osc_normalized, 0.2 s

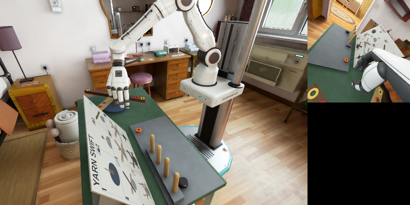R 623 -64 136, 0 -1 -100, 47 88 -1, 45, tips 22 33 176, 34 99 178, 9 99 178, -14 57 94, -30 55 85. Base. Camera 882 619 577, -47 -71 -53, -84 55 0

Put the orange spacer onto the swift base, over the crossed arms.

[-0.023, 0.258, -0.111, -0.007, -0.008, 0.127, 0.34, 0.000, 0.000, 0.000, 0.000, 0.000, 0.000, 0.000, 0.000, 0.000, 0.000, 0.000, 0.000, 0.000, 0.000, 0.000, 0.000, 0.000, 0.000]
